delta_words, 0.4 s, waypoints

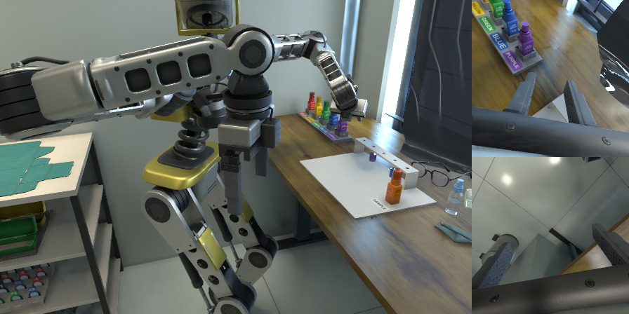R 12 282 471, 0 100 0, 38 0 92, 110. L 398 421 1158, 41 61 68, 86 0 -51, 40. Base. Camera 569, -2 44 90, 100 3 0

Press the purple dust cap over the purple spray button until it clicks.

R right 0 L right 13 down 46 near 85 tipaway 8 cw 29 tipright 8 B500500500
